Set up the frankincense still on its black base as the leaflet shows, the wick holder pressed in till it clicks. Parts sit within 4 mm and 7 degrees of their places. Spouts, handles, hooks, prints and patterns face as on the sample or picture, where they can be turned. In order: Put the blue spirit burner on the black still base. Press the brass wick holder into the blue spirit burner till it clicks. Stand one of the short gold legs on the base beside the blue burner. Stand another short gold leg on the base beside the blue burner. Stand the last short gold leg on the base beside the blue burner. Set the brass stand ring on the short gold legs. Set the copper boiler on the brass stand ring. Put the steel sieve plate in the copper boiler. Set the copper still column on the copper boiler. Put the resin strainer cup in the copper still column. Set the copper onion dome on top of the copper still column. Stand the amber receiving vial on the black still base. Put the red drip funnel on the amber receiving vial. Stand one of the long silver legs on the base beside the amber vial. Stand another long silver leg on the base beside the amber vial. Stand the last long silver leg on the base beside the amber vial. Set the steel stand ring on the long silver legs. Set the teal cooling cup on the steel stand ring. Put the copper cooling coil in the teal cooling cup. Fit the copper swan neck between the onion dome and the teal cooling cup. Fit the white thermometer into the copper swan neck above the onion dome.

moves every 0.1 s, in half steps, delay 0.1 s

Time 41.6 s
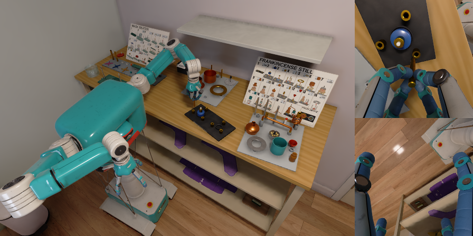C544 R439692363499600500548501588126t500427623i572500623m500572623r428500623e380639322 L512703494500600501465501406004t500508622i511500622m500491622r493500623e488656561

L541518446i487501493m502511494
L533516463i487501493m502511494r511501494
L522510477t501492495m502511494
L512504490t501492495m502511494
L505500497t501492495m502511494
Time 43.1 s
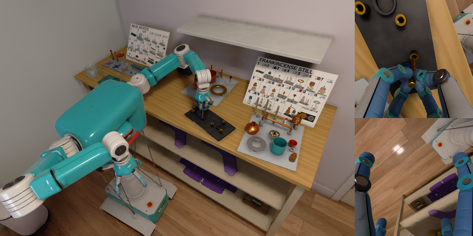C544 R439692363499600500548501588126t500427623i572500623m500572623r428500623e380639322 L522709481500600501465501406004t500508622i511500622m500491622r493500623e499659548

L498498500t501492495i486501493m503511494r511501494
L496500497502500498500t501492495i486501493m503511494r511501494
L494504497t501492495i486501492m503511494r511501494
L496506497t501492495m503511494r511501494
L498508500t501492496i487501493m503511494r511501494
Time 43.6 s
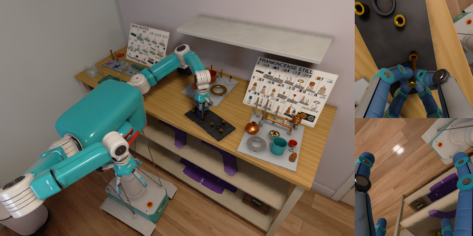C544 R439692363499600500548501588126t500427623i572500623m500572623r428500623e380639322 L522709480501600502465502406004t500508622i511500622m500491622r493500623e499659548

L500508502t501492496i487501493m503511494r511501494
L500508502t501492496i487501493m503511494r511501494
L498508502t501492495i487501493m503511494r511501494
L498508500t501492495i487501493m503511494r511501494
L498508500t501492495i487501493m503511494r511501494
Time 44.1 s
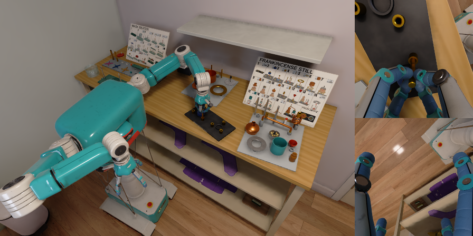C544 R439692363499600500548501588126t500427623i572500623m500572623r428500623e380639322 L522712480501600502465502406004t500508622i511500622m500491622r493500623e499660548

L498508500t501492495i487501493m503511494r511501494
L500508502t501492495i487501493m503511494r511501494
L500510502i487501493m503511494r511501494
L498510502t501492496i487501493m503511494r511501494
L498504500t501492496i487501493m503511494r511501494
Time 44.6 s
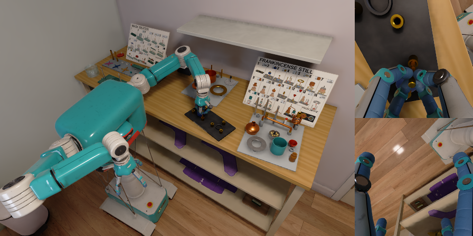C544 R439692363499600500548501588126t500427623i572500623m500572623r428500623e380639322 L522716480501600502465502406004t500508622i511500622m500491622r493500623e500661548

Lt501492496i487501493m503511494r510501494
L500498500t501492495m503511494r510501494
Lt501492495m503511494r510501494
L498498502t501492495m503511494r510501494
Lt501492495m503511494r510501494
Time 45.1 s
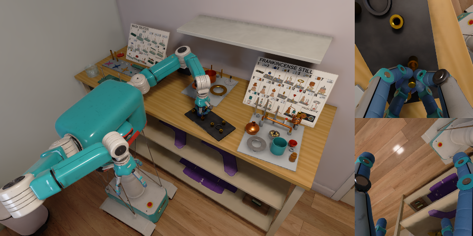C544 R439692363499600500548501588126t500427623i572500623m500572623r428500623e380639322 L522716480501600502465502406004t500508622i511500622m500491622r493500623e500662548

Lt501492495m503511494r510501494
Lt501492495m503511494r510501494
Lt500496498i493500496m502506497r505500497
L500496500t500500501i499500500m500501500r500500501
Lt500502500i502500500m500498500r499500500
L498496500t500503500i503500500m500497500r497500500
Lt500504499i504500499m500496499r496500499
